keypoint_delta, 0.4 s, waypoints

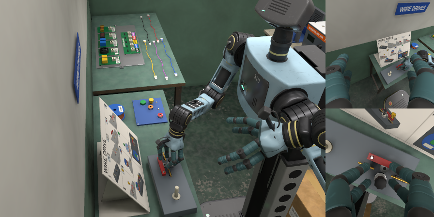R 34 968 870, -20 97 -14, -61 -1 79, 35, tips 19 -25 131, 19 26 131, -19 25 131, -19 -26 131. L 174 546 545, -81 51 30, 29 -10 95, 112, tips 19 66 131, 19 -66 131, -19 -66 131, -19 66 131. Base. Camera 1056, 1 62 78, 100 -1 0

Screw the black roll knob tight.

R488500506574499528541500425i500500500m500499500r500501499 L500500500500500500500500500 B500500500
